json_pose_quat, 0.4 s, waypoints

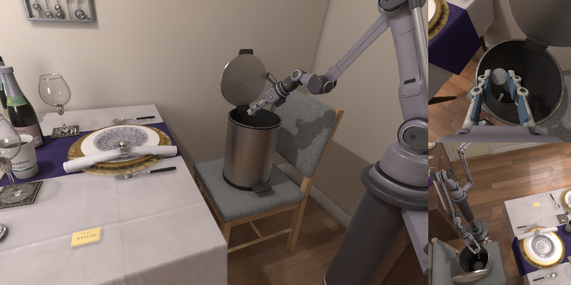R 465 -333 128, 66 -19 -73, -28 -96 0, 33. Camera 271 641 504, 31 -81 -49, -92 -38 6
{"arm": {"position": [0.465, -0.333, 0.128], "rotation": [0.049, 0.921, -0.131, 0.364], "gripper": 0.033}}

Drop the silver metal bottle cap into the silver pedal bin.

{"arm": {"position": [0.455, -0.383, 0.103], "rotation": [0.067, 0.914, -0.170, 0.362], "gripper": 0.061}}
